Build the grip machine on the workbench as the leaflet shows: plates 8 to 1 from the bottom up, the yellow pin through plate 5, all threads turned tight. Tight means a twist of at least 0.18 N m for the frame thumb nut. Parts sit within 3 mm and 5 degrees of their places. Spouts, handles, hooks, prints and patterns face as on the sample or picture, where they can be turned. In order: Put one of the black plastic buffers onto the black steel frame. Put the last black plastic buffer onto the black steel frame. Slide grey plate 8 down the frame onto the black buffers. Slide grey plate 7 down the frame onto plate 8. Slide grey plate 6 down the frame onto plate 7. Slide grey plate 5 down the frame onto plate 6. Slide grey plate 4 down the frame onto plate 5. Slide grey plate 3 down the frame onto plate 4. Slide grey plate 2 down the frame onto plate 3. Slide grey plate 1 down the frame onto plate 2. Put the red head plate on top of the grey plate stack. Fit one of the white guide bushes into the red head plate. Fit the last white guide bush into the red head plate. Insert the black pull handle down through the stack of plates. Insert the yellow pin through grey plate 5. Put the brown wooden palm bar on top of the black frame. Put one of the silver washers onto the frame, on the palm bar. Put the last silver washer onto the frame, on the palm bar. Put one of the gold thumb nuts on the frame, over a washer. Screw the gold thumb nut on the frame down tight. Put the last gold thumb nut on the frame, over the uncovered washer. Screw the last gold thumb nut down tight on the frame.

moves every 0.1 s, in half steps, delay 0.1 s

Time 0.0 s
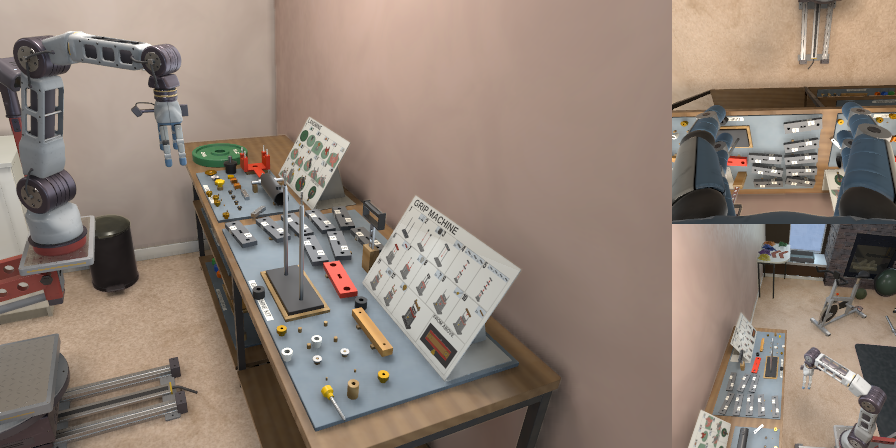C526 R390609576500600500461500592126t518426647i518574647m482574647r482426647e300551602

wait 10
R500496500
R500486500e498486499
R498470499e499470497
R498456499e497460497
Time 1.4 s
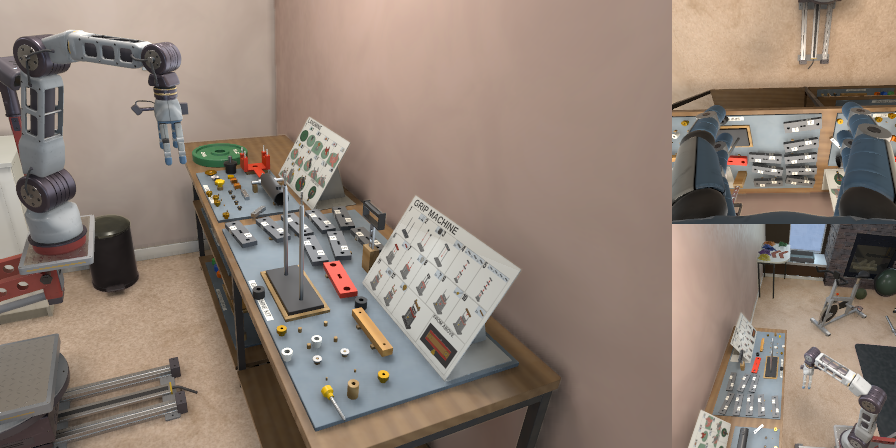C526 R390606576500600500461500592126t518426647i518574647m482574647r482426647e300550602

R498448499e498460495
R498450499e498460495
R498454499e498460495
R500458500e498460495
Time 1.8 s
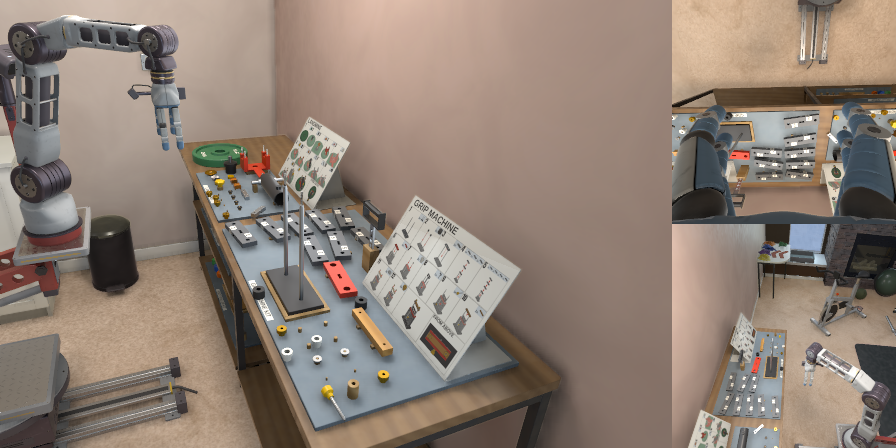C526 R389596576500600500461500592126t518426647i518574647m482574647r482426647e299542601

R500458500e498460495
R500458500e498460495
R500460500e498460493
R500460500e498460493
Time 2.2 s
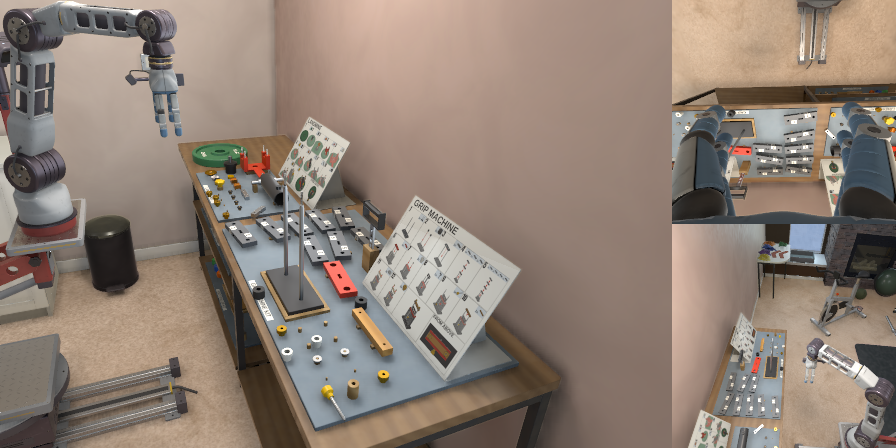C526 R389587576500600500461500592126t518426647i518574647m482574647r482426647e299533600

R502458501e498460493
R502460501e498460493
R502472501e498464493
R504488501e501480496
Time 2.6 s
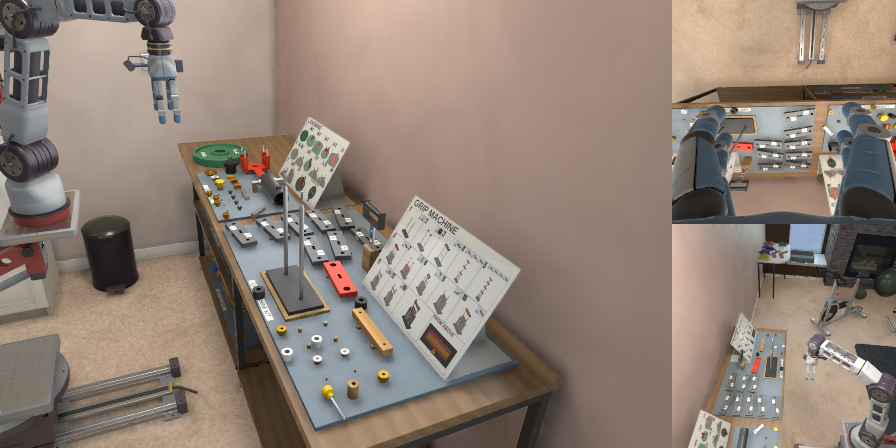C526 R389579576500600500461500592126t518426647i518574647m482574647r482426647e298525599

hold
hold
hold
hold
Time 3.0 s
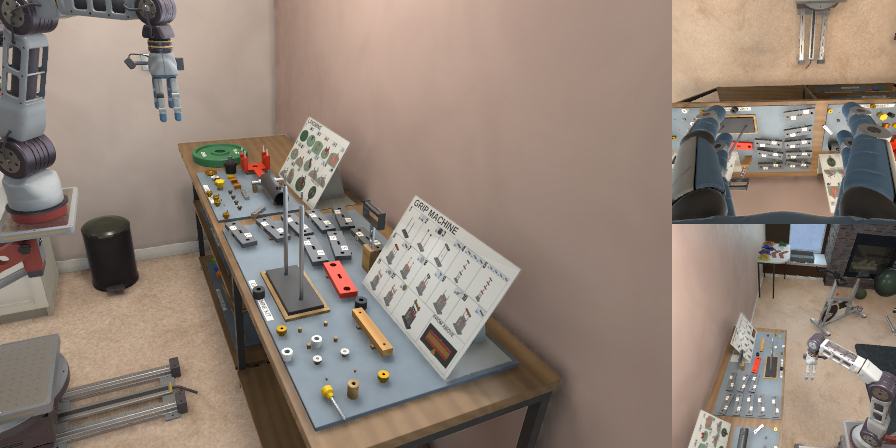C526 R390578576500600500461500592126t518426647i518574647m482574647r482426647e299523598

R502510518500506500500t500501500i500499500m500499500r500501500
R505522538500514500500t500505500i500495500m500495500r500505500
R509538561500522500500t500508500i500492500m500492500r500508500
R512550575500528500500t500510500i500490500m500490500r500510500
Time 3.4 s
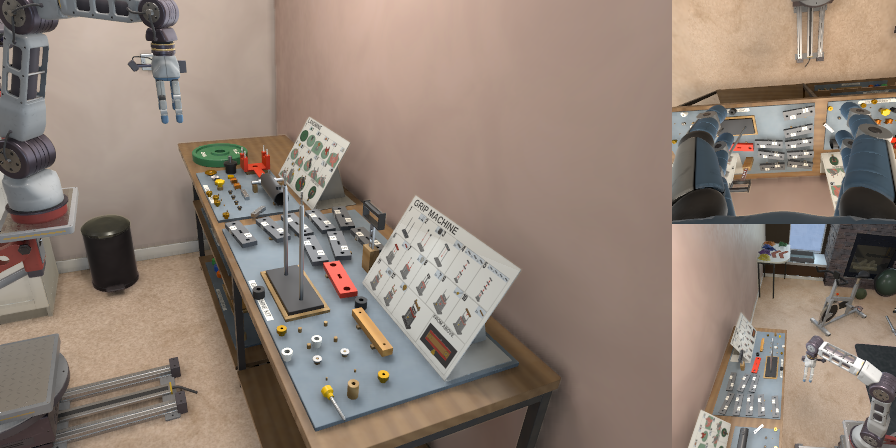C526 R391581581500600500467500594125t518429647i518570647m482570647r482430647e298522599

R513558589500532500500t500510500i500490500m500490500r500510500
R514558591500532500500t500508500i500489500m500489500r500511500
R514558593500534500500t500506500i500489500m500489500r500511500
R514560593503534499500t500505500i500489500m500489500r500511500
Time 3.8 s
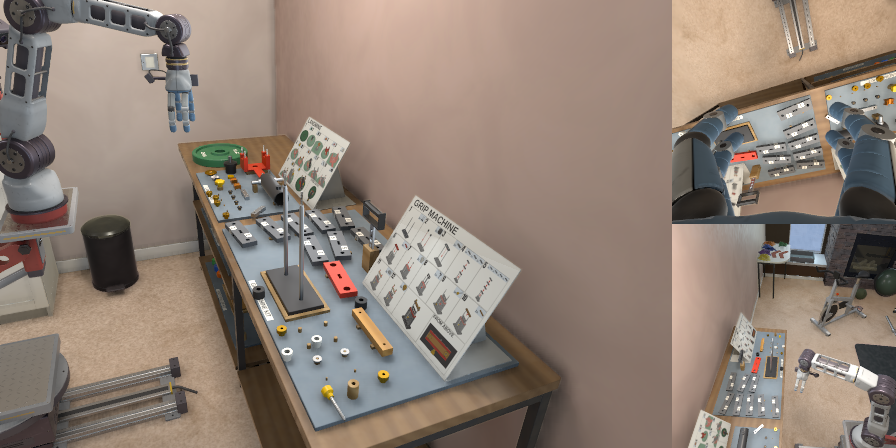C526 R393592597500600499486501599103t518440647i518559647m482559647r482441647e300523604

R514560593503534499500t500506500i500489500m500489500r500511500
R514560591502534501500t500507500i500489500m500489500r500511500
R514560593500534500500t500508500i500489500m500489500r500511500
R512558592500534500500t500508500i500489500m500489500r500511500
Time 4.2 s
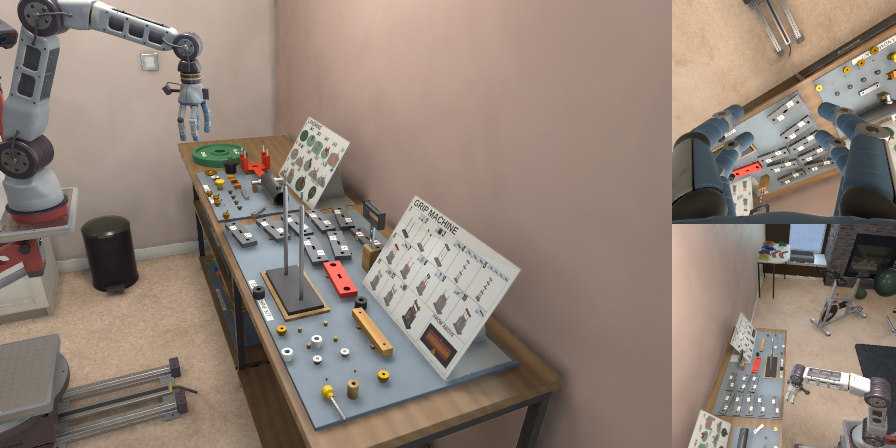C526 R397606619499600500514501599080t518449647i518545647m482545647r482455647e304524609

R514560593501532498500t500508500i500489500m500489500r500512500
R514560591503532499500t500509500i500495500m500495500r500505500
R514558591502534501500t500509500i500495500m500495500r500505500
R514558591500534500500t500509500i500496500m500496500r500503500
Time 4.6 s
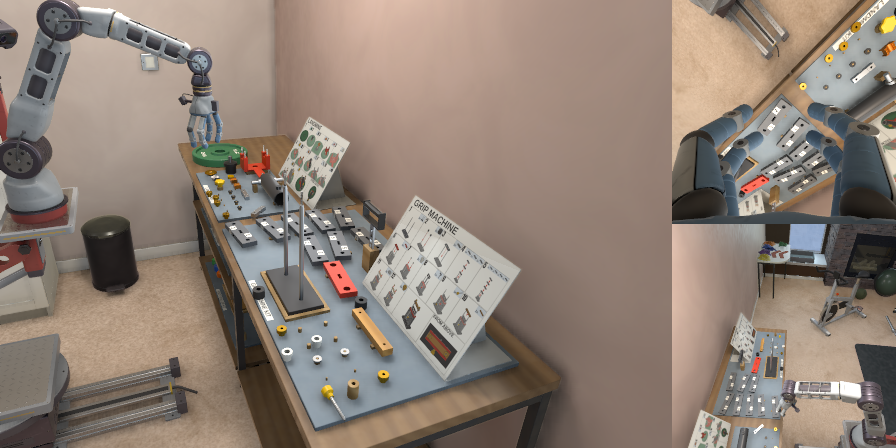C526 R399618638500600500537500593060t518459647i518535647m482535647r482466647e311528616

R514560593500534500500t500505500
R514560593503534499500t500505500
R514560591503534499500t500503499i500495499m500495499r500505499
R514560591501534498500t500507499i500491498m500491498r500510498
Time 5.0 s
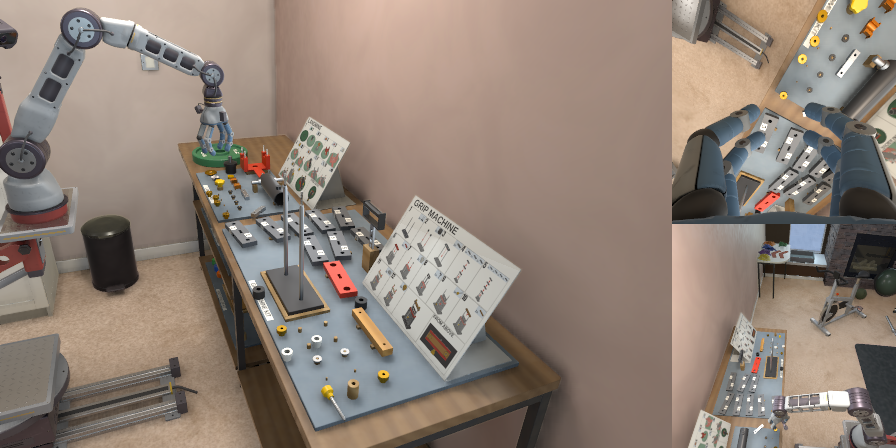C526 R403631658500600500559500581049t518467647i518531647m482531647r482468647e320533625

R514560591500534500500t500502500i500501500m500501500r500500499
R514560593500532500500r500497500
R514560593502532501500
R514560591503534499500
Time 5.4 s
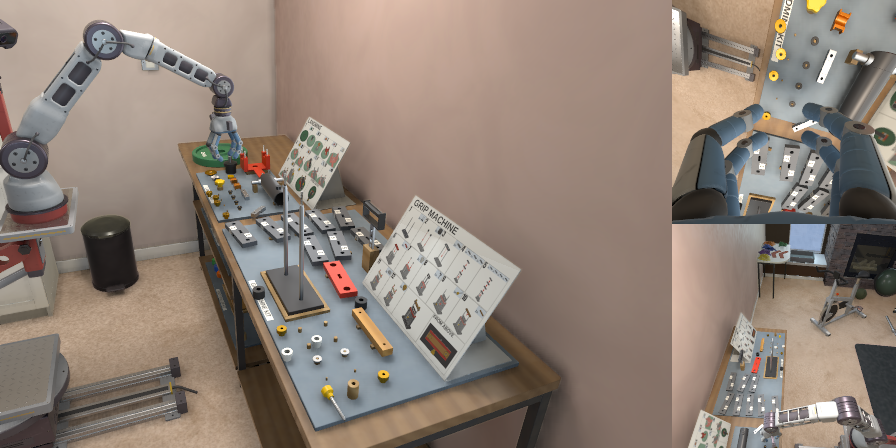C526 R406643677500600499577501564044t518470647i518530647m482530647r482471646e328542636

R513558589501534498500
R513554584500530500500
R510544568500524500500
R507532548503518499500
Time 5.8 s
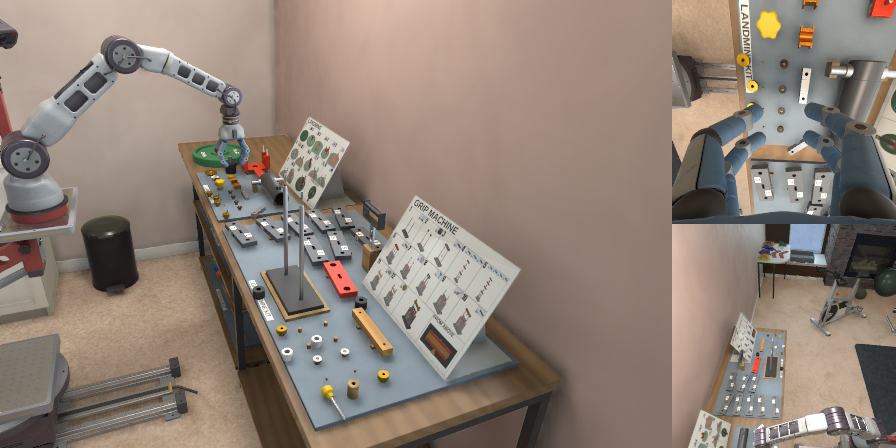C526 R408655695499600499589501545046t518469647i518531647m482531647r482469646e335554648

R503516525503510499500
hold
hold
R500498500
hold
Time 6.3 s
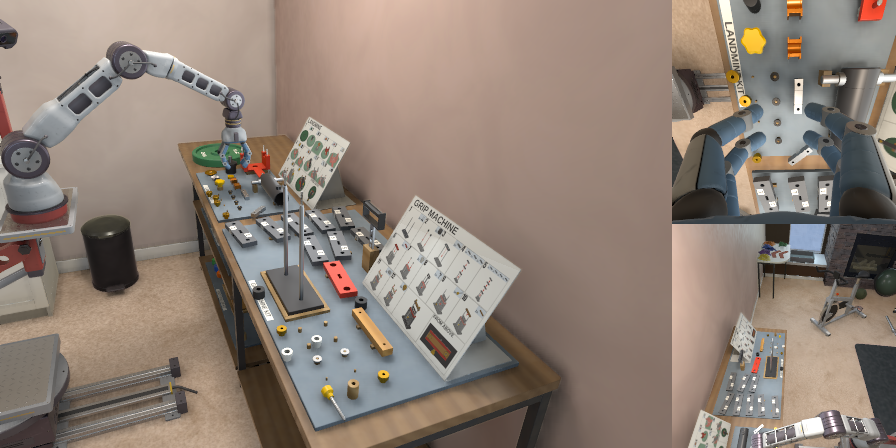C526 R409658700500600500592500539046t518469647i518531647m482531647r482469646e337558652

B503500495
B509500485
B517500474
B524500464
B530501454
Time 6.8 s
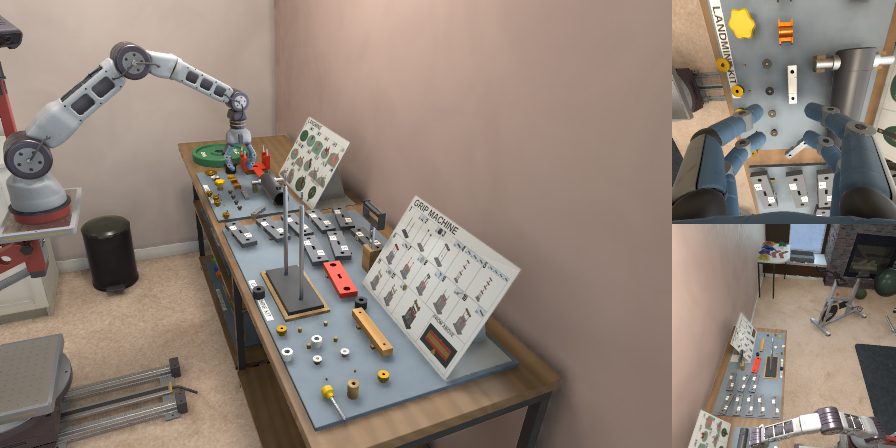C526 R417658693500600500593500536046t518469647i518531647m482531647r482469646e343558648

B536503445
B542505437
B547507430
B551509425
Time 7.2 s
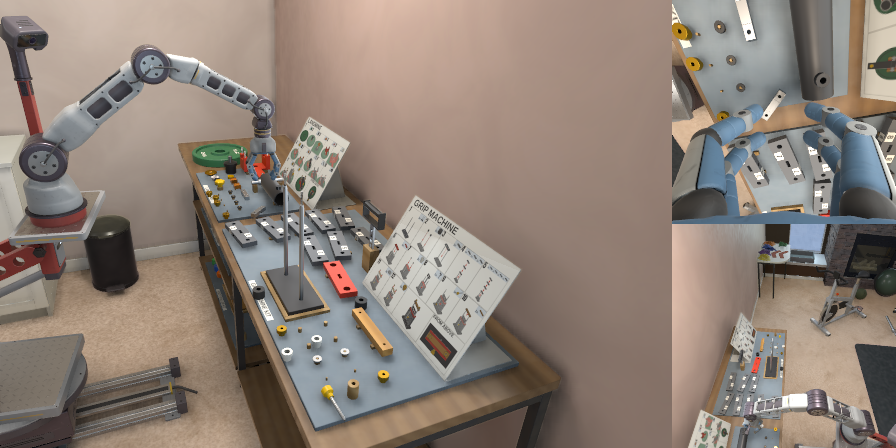C526 R441658670500600501597500523046t518469647i518531647m482531647r482469646e365558632

B553513421
B554517418
B554520417
B552523418
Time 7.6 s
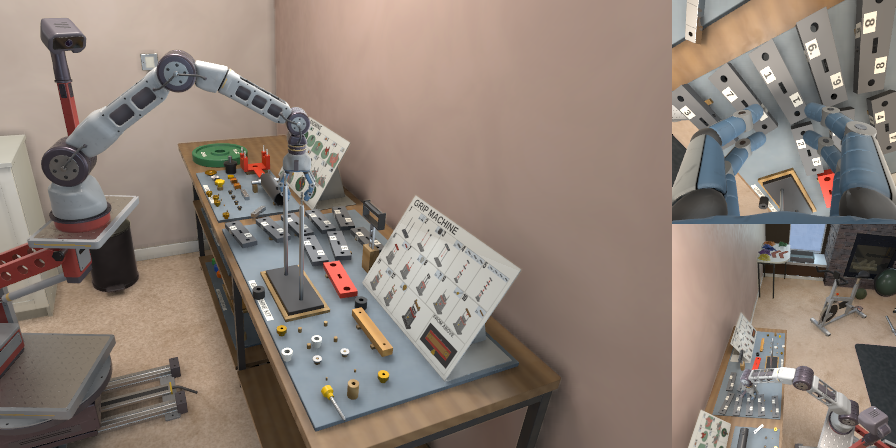C526 R474658627500600501600500501046t518469647i518531647m482531647r482469646e393558607

B549526420
B546528423
B541528428
B535527434
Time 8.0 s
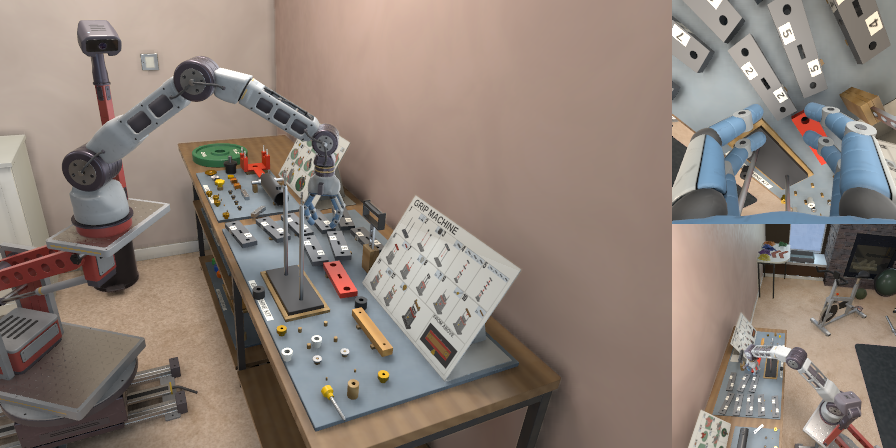C526 R499658574500600501597500475046t518469647i518531647m482531647r482469646e413558580

B529525441
B524522449
B519519459
B513515469
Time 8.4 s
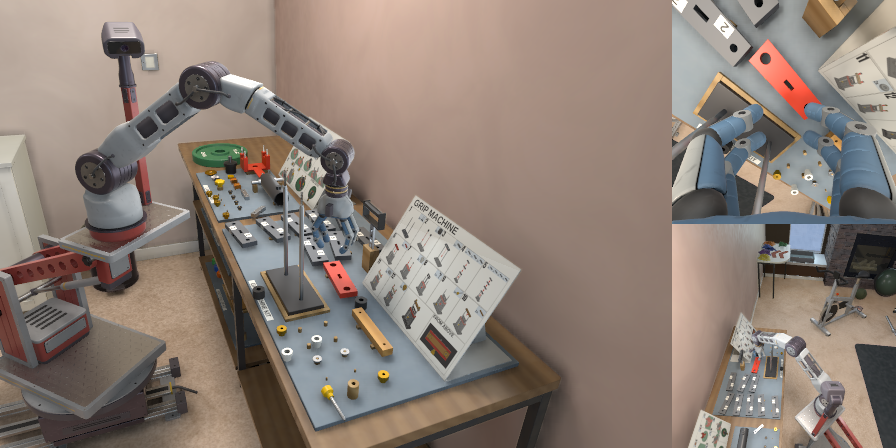C526 R506658539500600501591500458046t518469647i518531647m482531647r482469646e422558561

B508510480
B504504490
hold
hold
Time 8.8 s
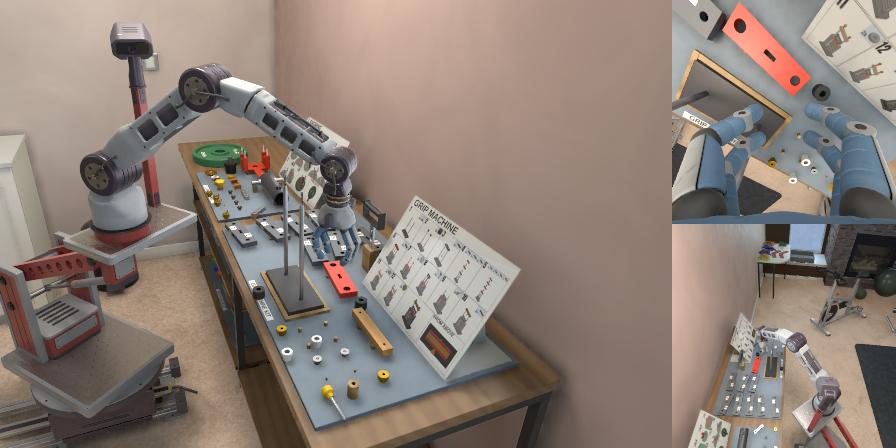C526 R507658527500600501588500452046t518469647i518531647m482531647r482469646e424558553

hold
hold
R503500497503512499500
R506500496506526500500
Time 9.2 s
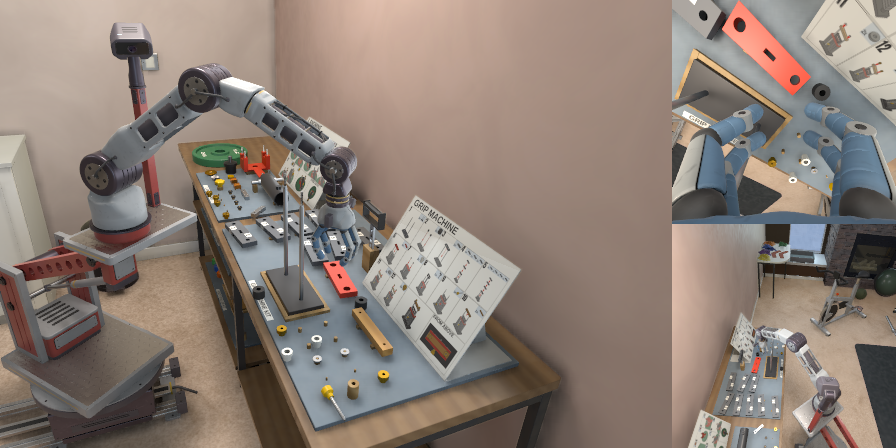C526 R506658527500600500588500452046t518469647i518531647m482531647r482469646e424558553

R509500493509540499500
R510502491511550500500
R511504487513558501500
R513506488515560501500
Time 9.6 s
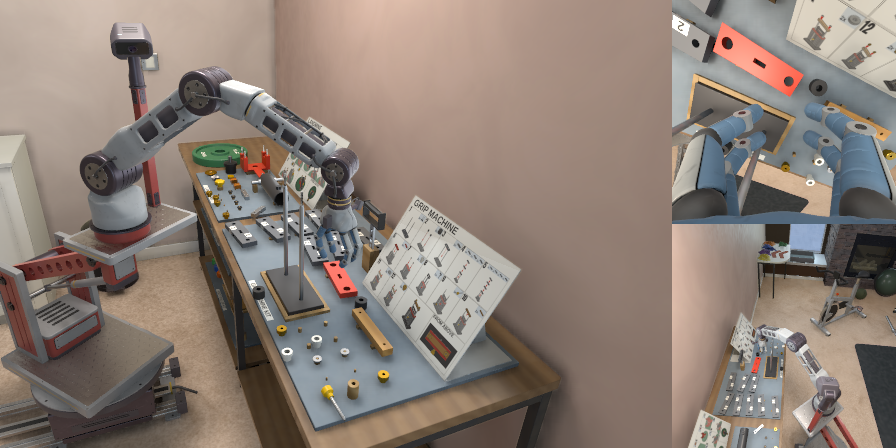C526 R508658526502600506572503431046t518469647i518531647m482531647r482469646e425560551

R514504490516562502500
R512506490516562502500
R511508489516560504500
R510508491516560504500
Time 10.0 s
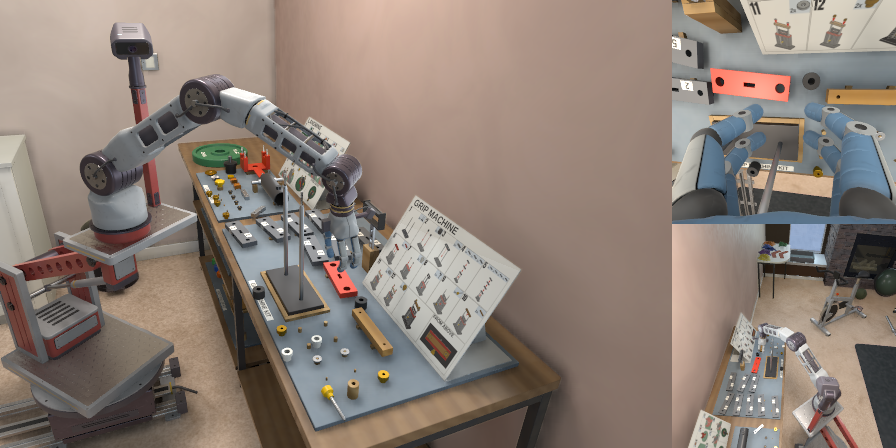C526 R511660524505599516535513407046t518469647i518531647m482531647r482469646e426564547

R512512490517560506500
R511512489519560507500
R510514491520558510500
R510510491519558512500
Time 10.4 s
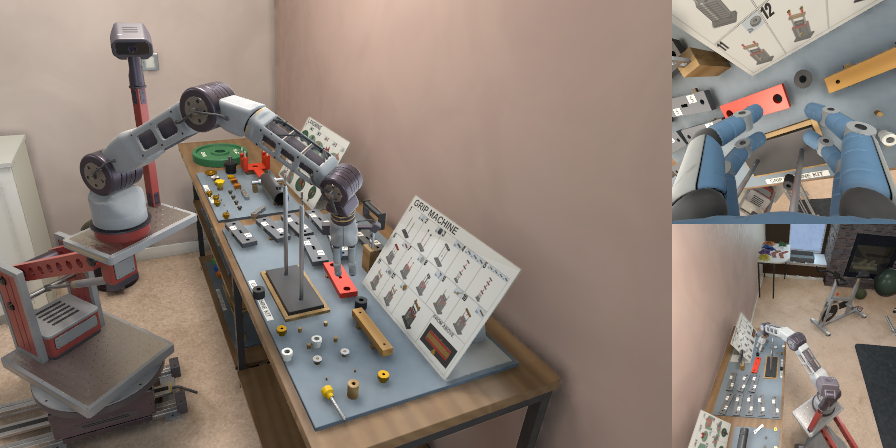C526 R513661522509597523498524403046t518469647i518531647m482531647r482469646e427568543

R512514492518558513500
R512512492520558516500
R510514491521556519500
R510514491521556519500
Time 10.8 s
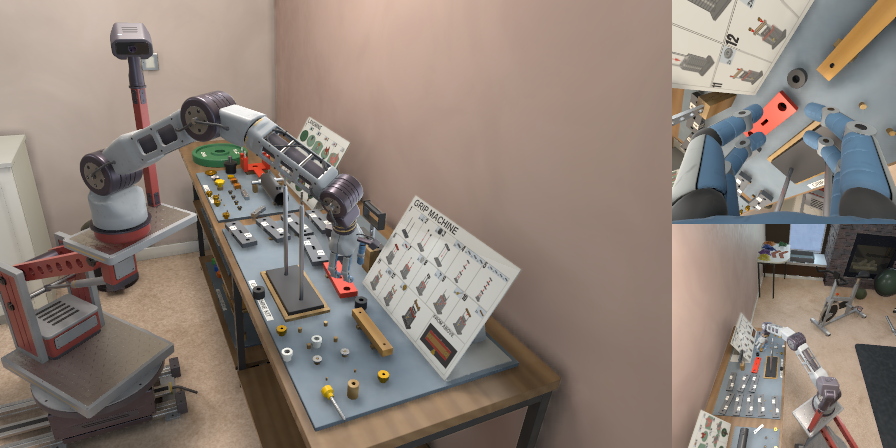C526 R516664521512594532456534417046t518469647i518531647m482531647r482469646e429573539

R510512491523556519500
R510514491524556522500
R510514491524554522500
R510512491524554522500
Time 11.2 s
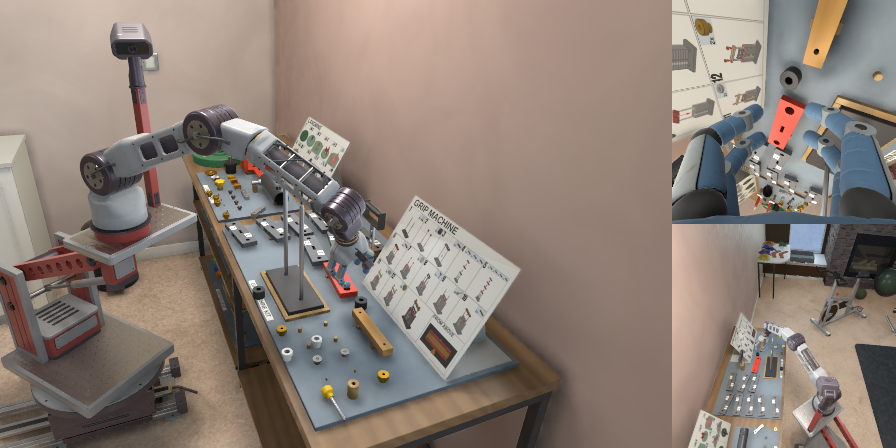C526 R518667519514589543419535453046t518469647i518531647m482531647r482469646e430580534

R510512491524554522500
R509514493524552522500
R512514492524552522500
R510514491523554524500
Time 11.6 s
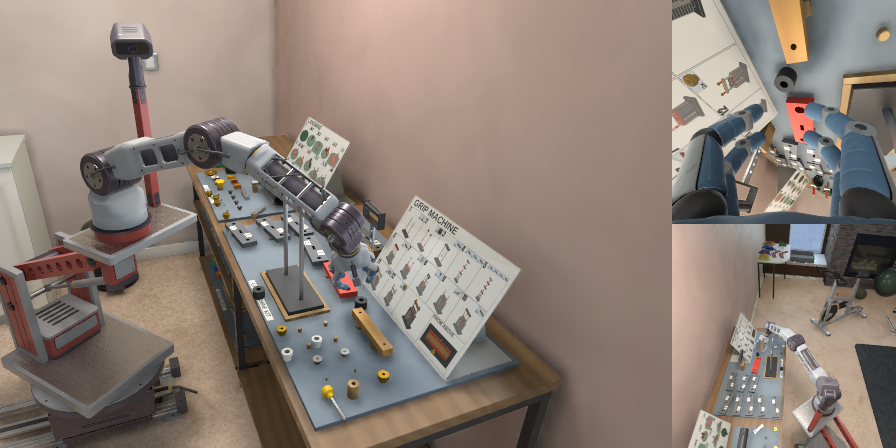C526 R520669517518585550405527488046t518469647i518531647m482531647r482469646e431587530

R510514491523554524500
R509512493522550521500
R507512492518540515500
R504504495513528511500
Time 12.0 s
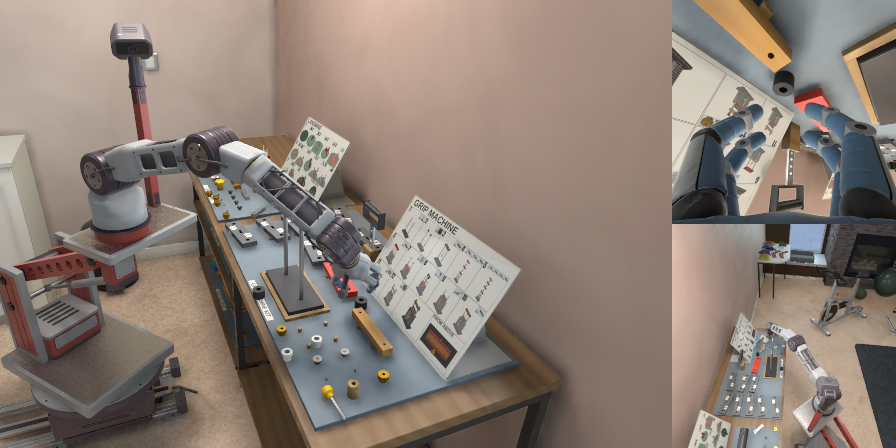C526 R523672516525579556406507533046t518469647i518531647m482531647r482469646e431591527

R501502496506516507500
hold
hold
hold
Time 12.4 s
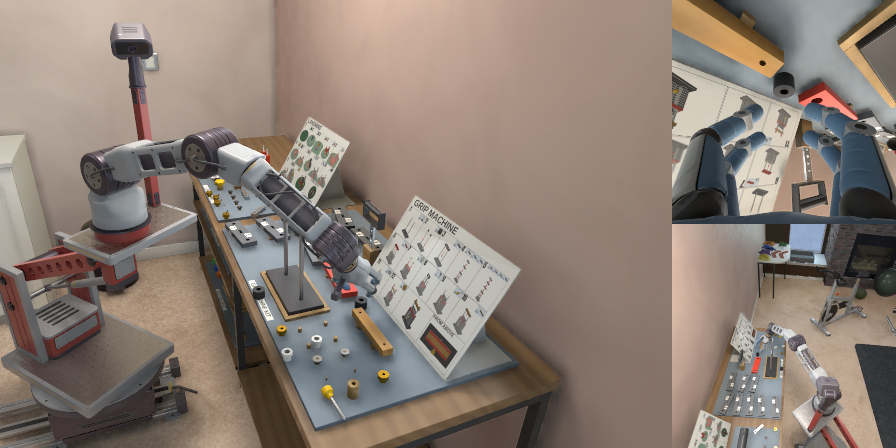C526 R523673515529577557411500546046t518469647i518531647m482531647r482469646e430591526

R503514508
R505530515
R507546520
R509548521
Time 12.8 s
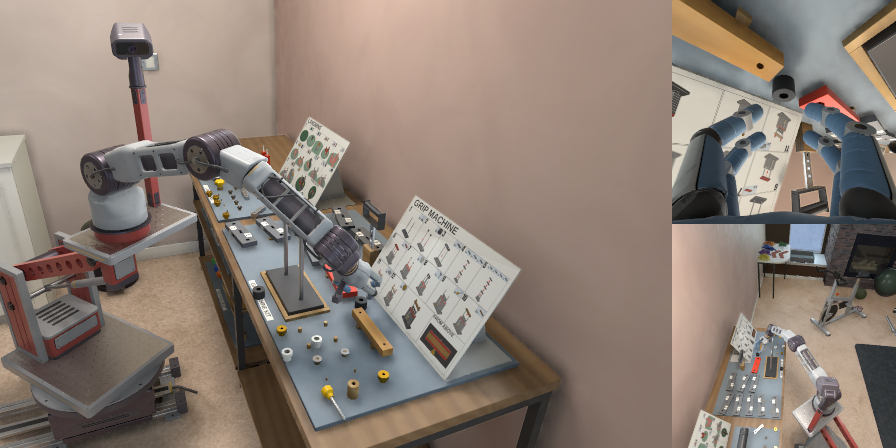C526 R524677517529577557411500545046t518469647i518531647m482531647r482469646e431592526

R509546521
R508534518
R508528514
R505522508
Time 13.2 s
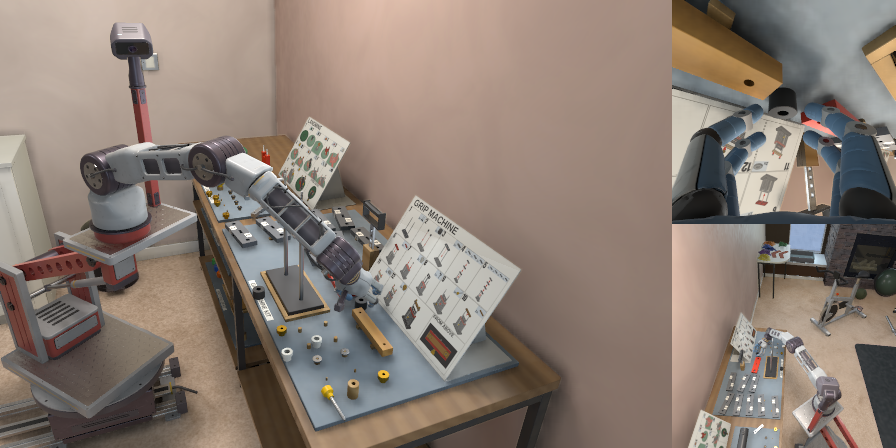C526 R526685520529577557411500545046t518469647i518531647m482531647r482469646e433597528

R502510505
hold
R500500500
Rt500502500i500498500m500498500r500501501
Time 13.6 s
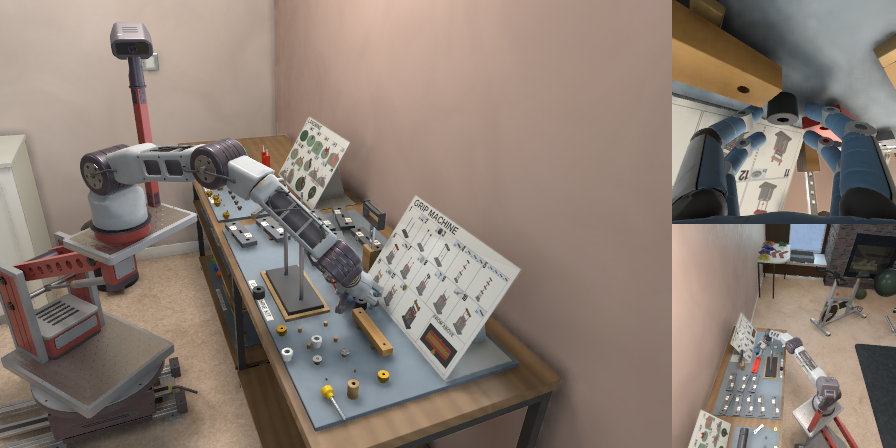C526 R526687522529577557411500545046t518469647i518531647m482531647r482469646e434598528

Rt500505500i500494500m500494500r500504501
Rt500506500r500505500
Rt500505500i500494500m500494500r500506500
Rt500506500i500494500m500494500r500506500
Rt500506500i500494500m500494500r500505500
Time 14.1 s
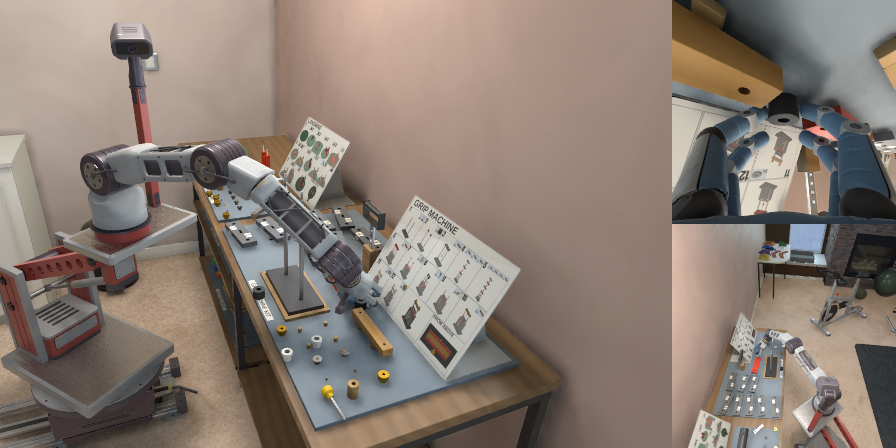C526 R526687522529577557411500545034t518476647i518525647m482525647r482474647e434599528

Rt500501500i500499500m500494500r500506500
Rm500494500r500506500
Rm500494500r500506500
Rm500494499r500506499
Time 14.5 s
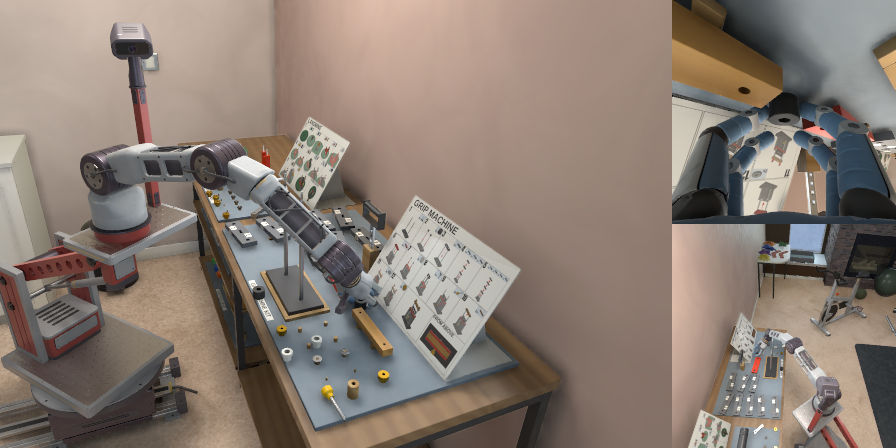C526 R526687522529577557411500545032t518476647i518525647m482518647r482481647e434599528

Rm500494500r500506500
Rm500495500r500506500
Rm500495500r500505500
Rm500494500r500506500
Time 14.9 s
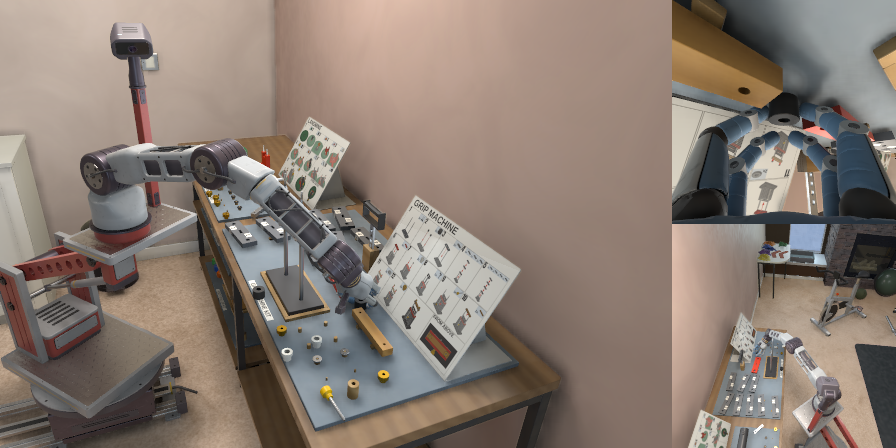C526 R526687522529577557411500545032t518476647i518525647m482512647r482487647e434599528

Rm500495500r500506500
Rm500495500r500505500
Rt500504499i500494498m500496498r500504498
Rt500510497i500485495m500488494r500511494
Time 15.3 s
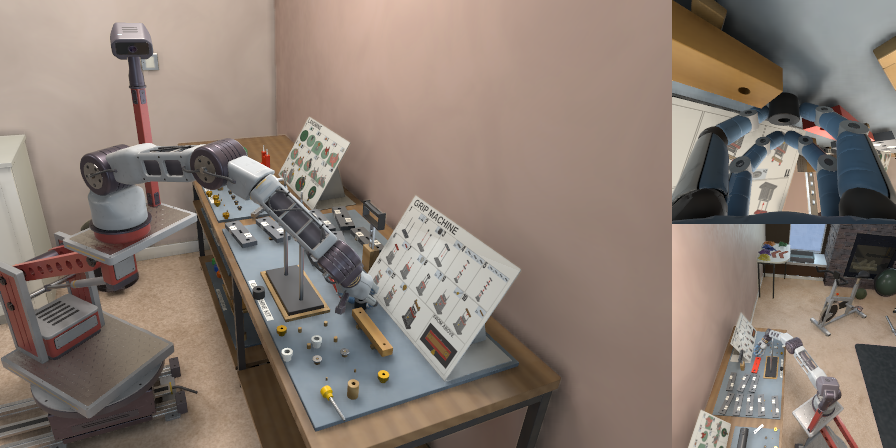C526 R526687522529577557411500545032t518476647i518524647m482507647r482493647e434599528

Rt500512496i500484495m500487493r500513493
hold
Rt500511496i500485495m500487494r500513494
hold
hold
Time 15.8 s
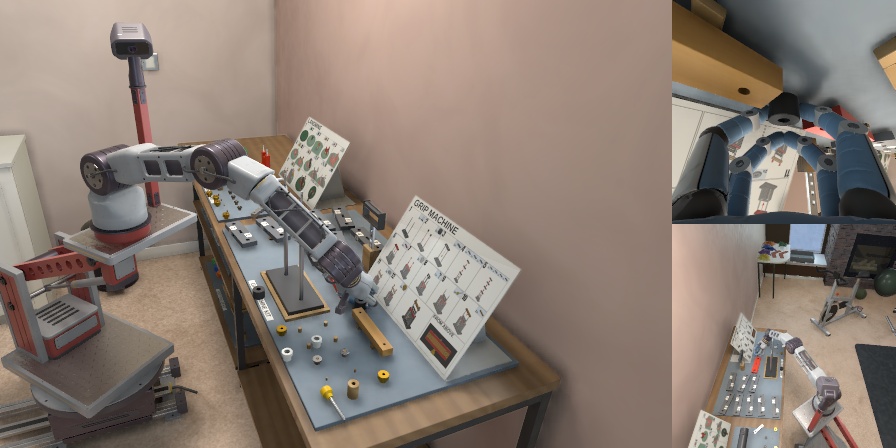C526 R526687522529577557411500545029t518478646i518523646m482505646r482494646e434599528

R500480500
R497458501
R492430505500496500500
R481414510502494501500
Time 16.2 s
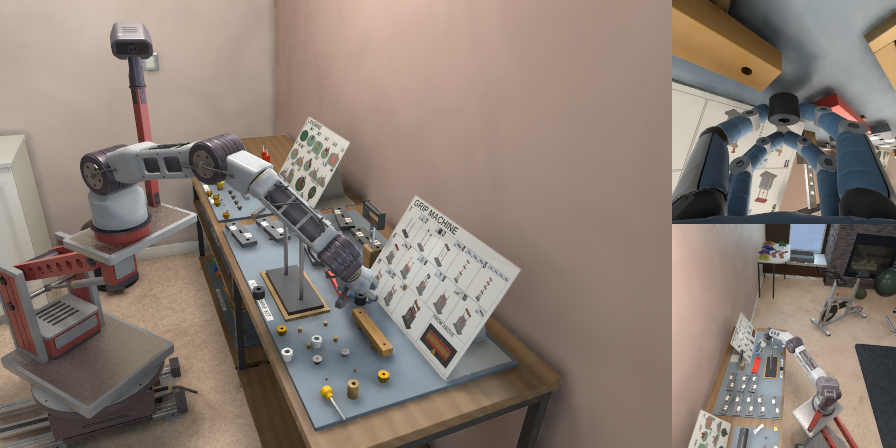C526 R526682522529577557411500545029t518478646i518523646m482505646r482494646e434596529

R473400515500492500500
R468398518500492500500
R466396521500490500500t500512496i500483495m500486493r500514493
R464398521500490500500
